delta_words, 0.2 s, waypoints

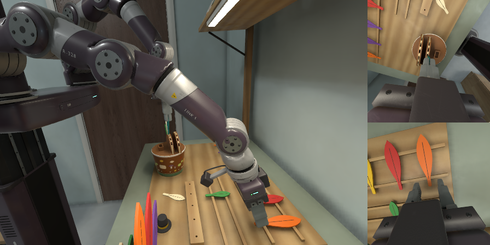R 160 356 349, 31 95 2, 5 1 -100, 40. L -70 168 620, 0 100 -1, -97 0 -25, 2. Base. Camera 413, -2 30 96, 100 6 0

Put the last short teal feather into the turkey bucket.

R left 1 L down 1 away 1 open 4 B500500500
